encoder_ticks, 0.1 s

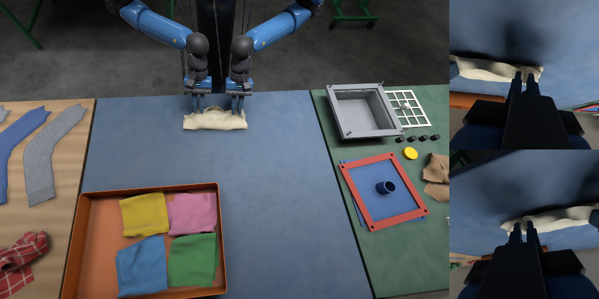R joints -57 -26 120 -24 -79 -121, 292 -54 40, 47 -1 -88, 1 100 0, 14. L joints -49 -31 123 -22 -74 -129, 293 93 40, 47 1 -88, 1 100 1, 14. Torso joints 730. Base. Camera 738 10 704, -39 5 -92, 0 100 6
1405,1755,3413,1778,1148,666,14,1492,1698,3444,1801,1205,581,14,730,0,0,2048

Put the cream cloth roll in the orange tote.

1406,1753,3418,1778,1146,664,40,1492,1698,3450,1801,1200,579,40,730,0,0,2048
